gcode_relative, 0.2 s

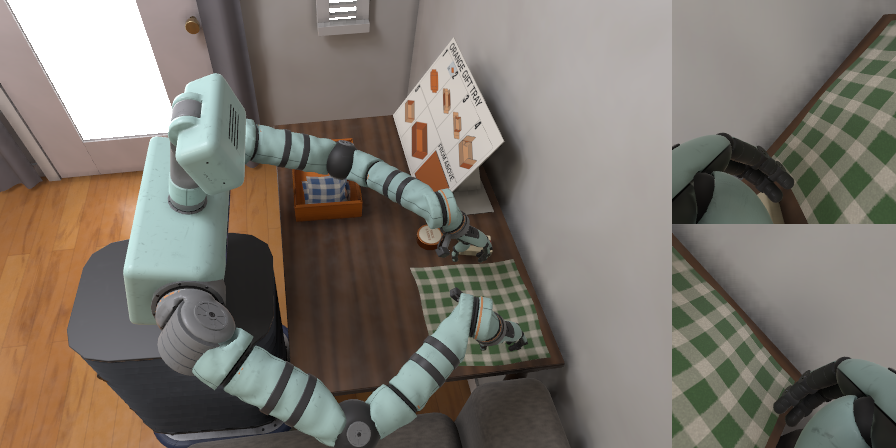R 684 -199 60, -1 0 -100, 100 4 -1, 45, tips 13 11 105, 18 68 105, 3 68 105. L 675 23 61, -2 0 -100, -100 2 2, 46, tips 12 -10 104, 18 -69 105, 3 -68 105. Base. Camera 315 -612 1063, 4 61 -79, 100 -8 -1

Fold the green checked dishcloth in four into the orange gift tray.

T1 G91 G1 X-0.9 Y-0.1 Z-15.0 A0.0 B0.0 C0.0 S45.1
T2 G91 G1 X0.2 Y-0.1 Z-14.9 A0.0 B0.0 C0.0 S46.1
